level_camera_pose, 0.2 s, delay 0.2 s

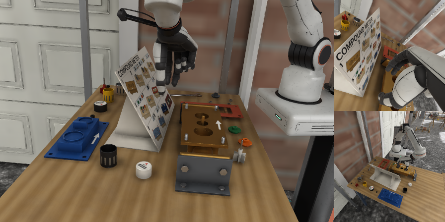R 15 279 849, 0 100 0, 31 0 95, 70, tips 22 21 177, 34 112 178, 9 112 178, -14 57 93, -30 55 84. Base. Camera 516, 2 40 92, 100 -6 0
R504570462500600500531500595070t500500500i500500500m500500500r500500500l500500500 B500500500

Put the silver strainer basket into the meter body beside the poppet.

R504570462500600500531500595069l500501499 B573496500
